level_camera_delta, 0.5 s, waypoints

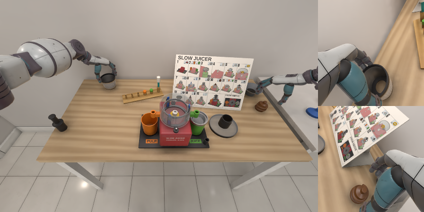R 626 537 557, -2 100 0, -64 -1 77, 95, tips 21 0 153, 34 115 155, 9 116 155. L -354 554 766, 0 100 0, -65 0 -76, 93, tips 21 -4 153, 34 -118 155, 9 -117 154. Base. Head 0 48. Camera 642, 0 74 67, 100 0 0

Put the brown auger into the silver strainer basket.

R500499500500500500501t500500500i500500500m500500500 L546434460500505500485t500488501i500507501m500507500 B500500500 E500500
